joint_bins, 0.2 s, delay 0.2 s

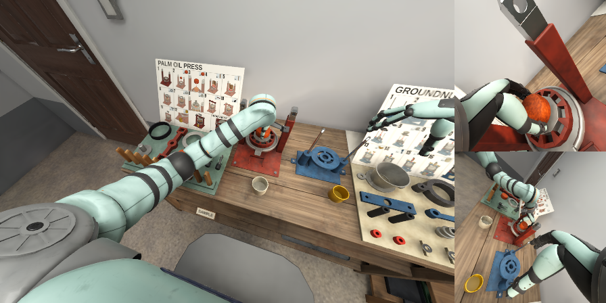R joints 56 81 -25 111 132 -87 9, 466 -255 293, -1 0 -100, 50 87 0, 81, tips 13 -10 103, 18 89 104, 3 90 105. L joints 56 13 -31 87 46 -109 80, 593 34 108, 0 0 -100, -100 0 0, 52, tips 13 -7 105, 18 -72 105, 3 -72 105. Torso joints 216. Base. Head 18 46. Camera 151 23 569, 54 22 -82, 30 -95 -5

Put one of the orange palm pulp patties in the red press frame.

128 128 128 128 128 128 128 255 128 128 128 128 128 128 128 128 128 128 128 127 128 128 129 128 173 129 133 128 128 124 128 128 125 128 128 128 128 128 128 128
